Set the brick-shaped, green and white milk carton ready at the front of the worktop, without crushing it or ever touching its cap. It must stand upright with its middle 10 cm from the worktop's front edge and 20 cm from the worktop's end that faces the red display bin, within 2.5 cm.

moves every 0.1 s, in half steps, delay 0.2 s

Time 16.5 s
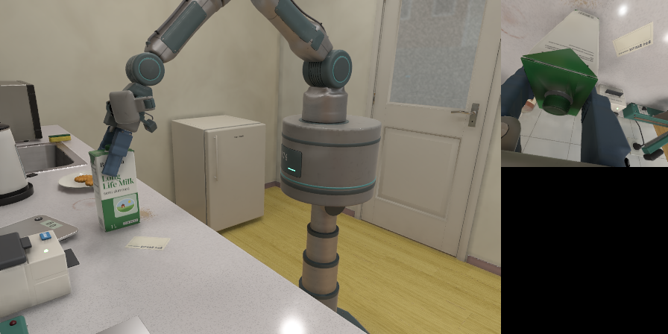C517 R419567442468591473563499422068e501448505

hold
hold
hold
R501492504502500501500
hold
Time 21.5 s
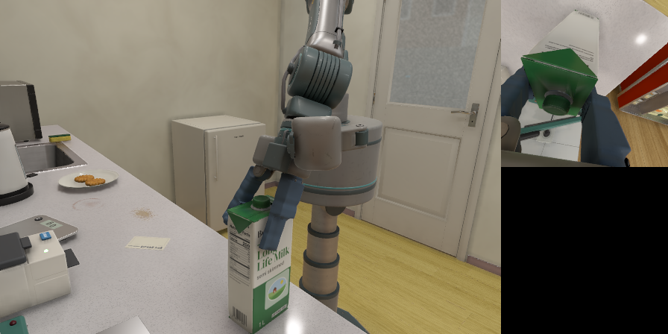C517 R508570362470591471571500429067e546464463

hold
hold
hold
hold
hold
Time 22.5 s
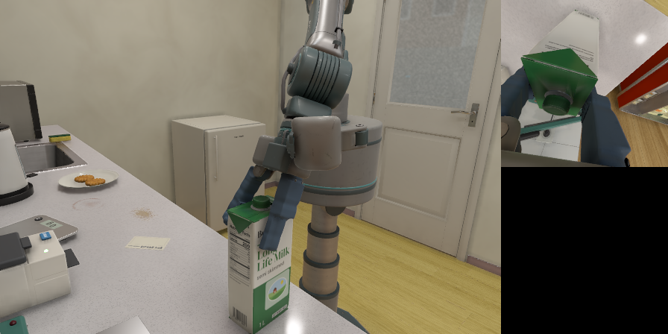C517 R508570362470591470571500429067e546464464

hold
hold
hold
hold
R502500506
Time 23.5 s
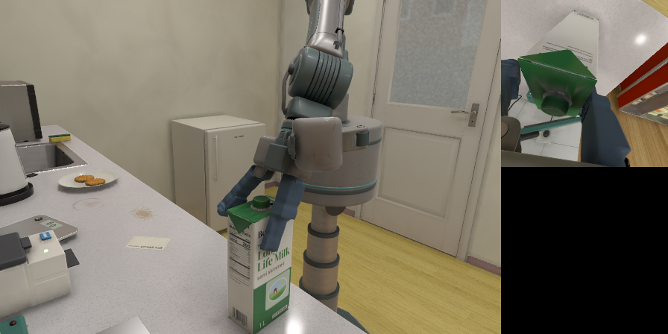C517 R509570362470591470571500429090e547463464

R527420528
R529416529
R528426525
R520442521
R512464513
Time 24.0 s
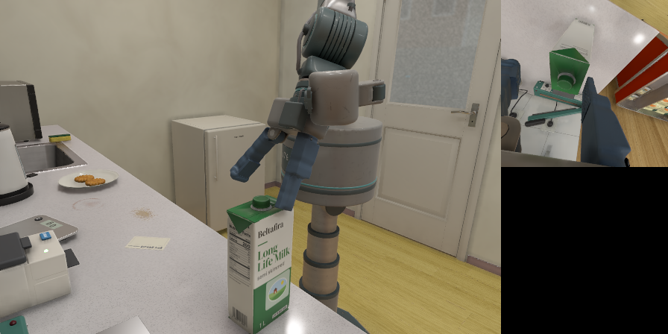C517 R515552368470591470571500429090e551449472

R504482507
hold
hold
hold
hold
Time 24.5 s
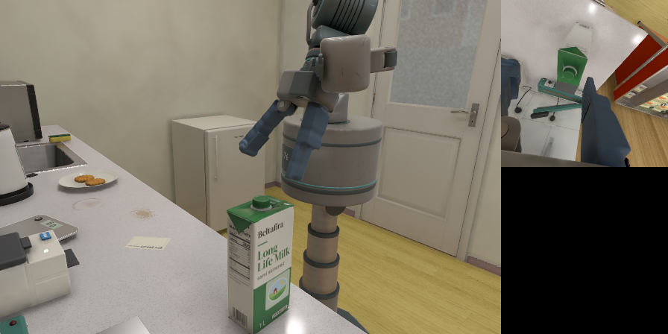C517 R517546369470591470571500429090e552446474

hold
hold
hold
hold
hold
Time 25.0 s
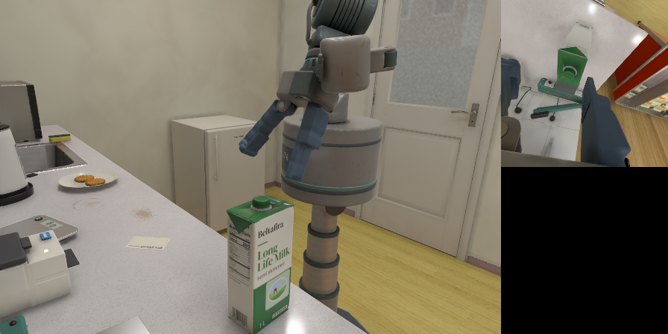C517 R517546369470591470571500429090e552446474

hold
hold
hold
hold
hold
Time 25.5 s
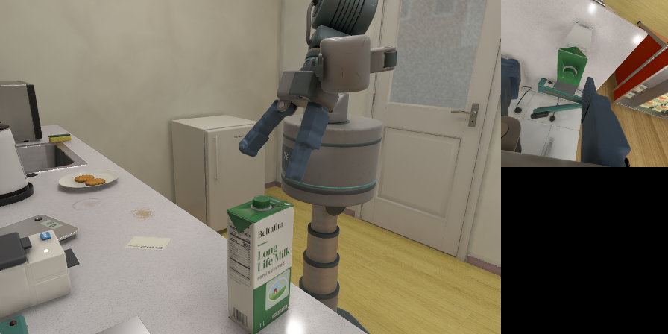C517 R517546369470591470571500429090e552446474

done
